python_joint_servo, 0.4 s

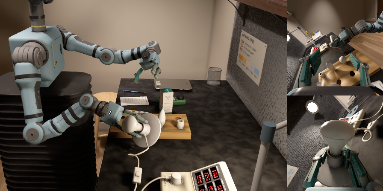R joints 2 23 126 -20 -62 -87, 486 -381 116, 87 -44 -22, -42 -44 -79, 45. L joints 68 -14 41 68 -95 -100, 505 -120 220, -17 -94 -30, -84 30 -45, 84. Torso joints 211. Camera 495 -1289 646, 0 91 -40, 100 1 2
right.servo_j([0.041, 0.395, 2.195, -0.351, -1.090, -1.518])
right.gripper.move(0.045)
left.servo_j([1.182, -0.237, 0.716, 1.182, -1.667, -1.741])
left.gripper.move(0.084)
torso.move(0.211)

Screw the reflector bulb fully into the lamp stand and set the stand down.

right.servo_j([0.013, 0.381, 2.125, -0.418, -1.035, -2.042])
right.gripper.move(0.030)
left.servo_j([1.178, -0.237, 0.726, 1.182, -1.669, -1.737])
